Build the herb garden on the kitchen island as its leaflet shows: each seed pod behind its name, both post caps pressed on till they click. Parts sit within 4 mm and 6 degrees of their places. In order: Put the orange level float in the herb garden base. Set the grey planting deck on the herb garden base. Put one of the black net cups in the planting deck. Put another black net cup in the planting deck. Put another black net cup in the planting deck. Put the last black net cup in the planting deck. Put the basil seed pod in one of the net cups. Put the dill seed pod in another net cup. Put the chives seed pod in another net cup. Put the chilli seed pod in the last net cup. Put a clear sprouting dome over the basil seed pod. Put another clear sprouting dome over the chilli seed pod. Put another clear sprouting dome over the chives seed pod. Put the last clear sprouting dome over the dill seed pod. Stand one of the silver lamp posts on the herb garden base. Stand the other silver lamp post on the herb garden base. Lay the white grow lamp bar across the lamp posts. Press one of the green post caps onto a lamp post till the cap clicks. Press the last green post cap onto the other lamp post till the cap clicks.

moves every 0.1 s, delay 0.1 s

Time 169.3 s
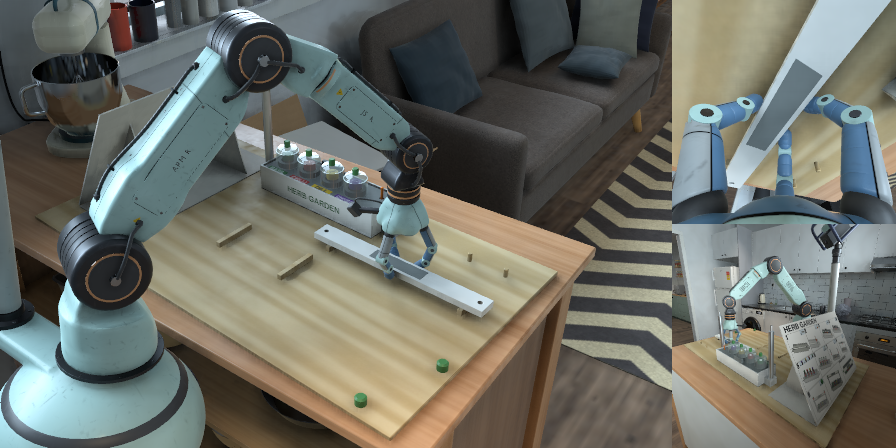C533 R530720545500600500564499577047t500465646i525517644m475516645e468602515

Ri495492499
Rt500512497i496492498m505491498
hold
Ri496490498m504490498
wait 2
R498491503i492494497m509493497
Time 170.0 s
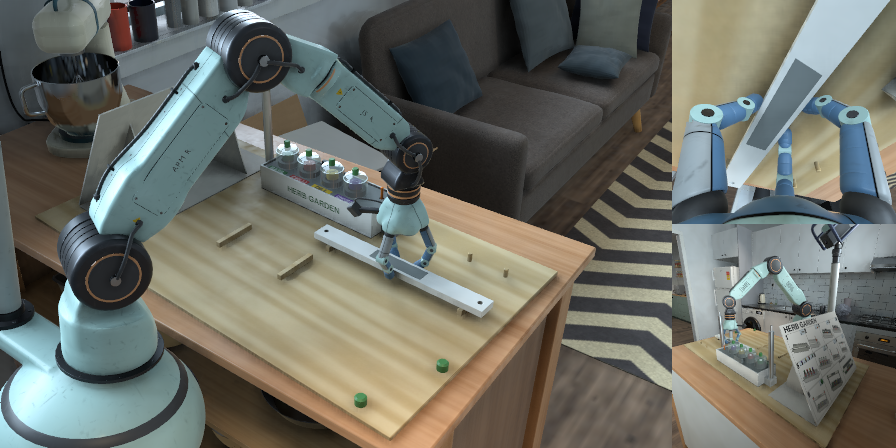C533 R530720545500600500564499577047t500465646i525516645m475516646e468602515

R495481508
R491470517
R488462524i494492497m505493497
R486457529
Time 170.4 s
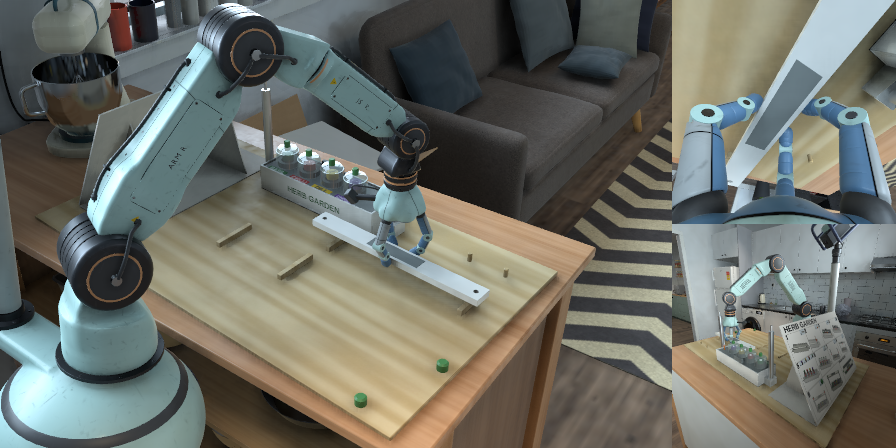C533 R527708551501600500564499577044t500465646i522516645m479516645e462597515

R485455530
R485456530
R485456530
R485456530i496491497m503492497
